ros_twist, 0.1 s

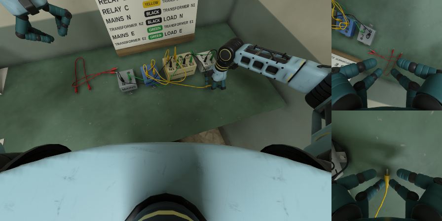R 493 -242 26, -1 0 -100, -96 -29 1, 33, tips 19 -24 109, 19 24 109, -19 12 130, -19 -11 130. L 460 330 326, 0 0 -100, -67 74 0, 32, tips 19 24 109, 19 -24 109, -19 -17 131, -19 17 131. Base. Head 0 68. Camera 111 0 592, 38 0 -93, 0 -100 0

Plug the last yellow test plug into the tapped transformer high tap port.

right_twist: {linear: {x: 0.000, y: 0.000, z: 0.000}, angular: {x: 0.00, y: 0.00, z: 0.00}}
right_gripper: {position: 0.033}
right_thumb: {thumb_x: 0.000, thumb_y: 0.000, thumb_z: 0.000}
right_index: {index_x: 0.000, index_y: 0.000, index_z: 0.000}
right_middle: {middle_x: 0.000, middle_y: 0.000, middle_z: 0.000}
right_ring: {ring_x: 0.000, ring_y: 0.000, ring_z: 0.000}
left_twist: {linear: {x: 0.000, y: 0.000, z: 0.000}, angular: {x: 0.00, y: 0.00, z: 0.00}}
left_gripper: {position: 0.032}
left_thumb: {thumb_x: 0.000, thumb_y: 0.000, thumb_z: 0.000}
left_index: {index_x: 0.000, index_y: 0.000, index_z: 0.000}
left_middle: {middle_x: 0.000, middle_y: 0.000, middle_z: 0.000}
left_ring: {ring_x: 0.000, ring_y: 0.000, ring_z: 0.000}
cmd_vel: {linear: {x: 0.000, y: 0.000}, angular: {z: 0.00}}
head: {pan: 0.00, tilt: 0.00}
